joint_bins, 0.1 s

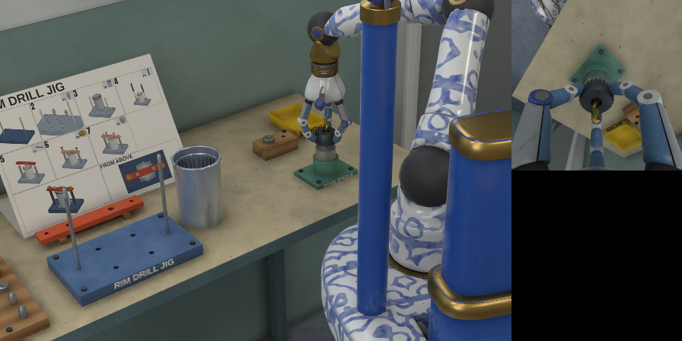R joints 44 45 76 106 -48 69 12, 485 70 109, 0 -1 -100, 81 59 -1, 44, tips 0 -30 146, 26 14 146, -27 15 146. Torso joints 482. Base. Camera -1132 553 982, 85 -17 -50, -22 -98 -5

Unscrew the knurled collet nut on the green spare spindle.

129 134 134 127 122 134 87 53 128 128 128 128 128 128 128 128 128 128 128 128 128
